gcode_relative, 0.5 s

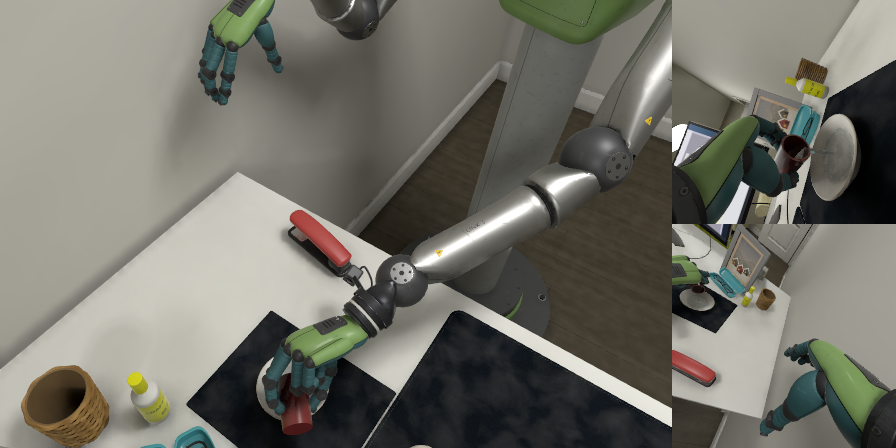R 615 -177 287, 0 0 -100, 99 11 0, 96, tips 15 -12 123, 21 106 124, 4 106 125, -13 107 122, -28 104 102. L 824 216 74, 62 36 -70, -77 43 -47, 35, tips 15 -19 124, 24 -69 125, 6 -70 125, -10 -43 56, -22 -42 51. Camera 949 459 765, -41 -50 -76, -78 62 0

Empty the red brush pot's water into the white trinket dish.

T2 G91 G1 X-2.0 Y-14.4 Z6.2 A18.2 B-0.5 C-6.8 S20.8
